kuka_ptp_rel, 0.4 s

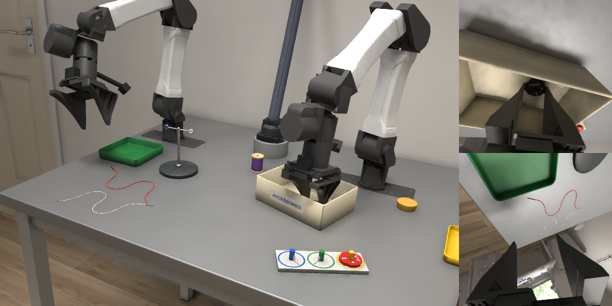R joints -21 -9 117 52 63 -18, 338 -338 918, 46 31 -83, -11 95 29, 75. L joints 24 -8 135 44 92 10, 254 213 819, 16 -3 -99, 23 97 0, 38. Camera 1087 417 1257, -83 -42 -37, -47 88 4

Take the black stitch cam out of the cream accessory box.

L: PTP_REL {A1 1.08, A2 -1.41, A3 -11.89, A4 12.17, A5 -0.05, A6 -2.84}
L: GRIP(34.6)
